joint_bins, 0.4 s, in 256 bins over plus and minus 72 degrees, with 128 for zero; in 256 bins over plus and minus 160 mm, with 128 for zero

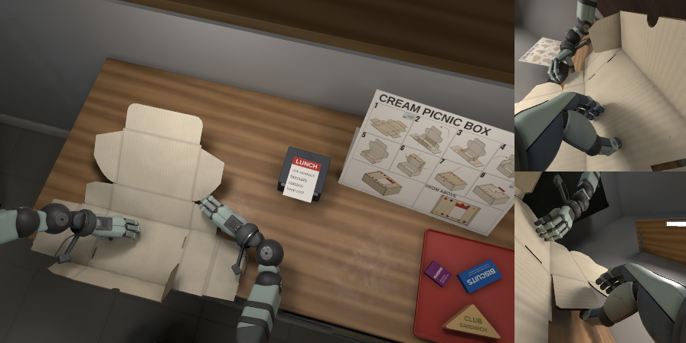R joints 68 23 70 30 -43 -52 -83, 661 -108 905, 37 66 -66, 16 65 74, 46, tips 13 10 104, 18 68 105, 3 69 106, -10 70 102. L joints 117 19 20 93 -10 -15 -73, 530 99 874, 1 0 -100, -39 92 -1, 51, tips 13 -9 104, 17 -70 105, 4 -74 105, -11 -76 102. Torso joints 736. Base. Camera 406 -318 1952, 35 11 -93, 30 -95 0

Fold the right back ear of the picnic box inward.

170 139 82 183 137 158 124 146 128 128 128 128 128 128 128 128 128 128 128 128 128 128 128 128 128 128 128 176 128 128 128 128 128 128 128 128 128 128 128 128 127 128 128 128
